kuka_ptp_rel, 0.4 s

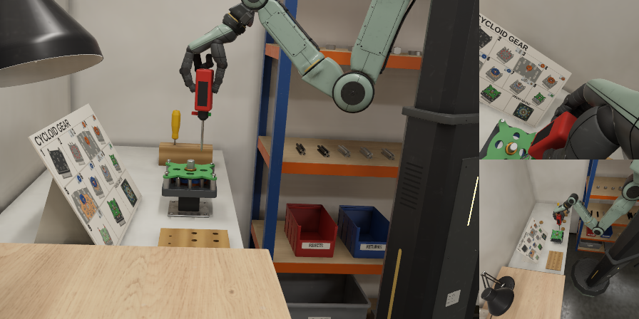R joints -43 7 128 6 -99 -6, 397 349 338, -2 -1 -100, 62 79 -2, 36, tips 20 27 149, 31 82 150, 8 82 150, -13 51 68. Torso joints 821. Base. Camera -734 949 487, 81 -52 -26, -52 -85 7

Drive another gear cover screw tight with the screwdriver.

PTP_REL {A1 -13.34, A2 4.68, A3 -7.14, A4 -13.22, A5 2.23, A6 16.11}
GRIP(21.2)
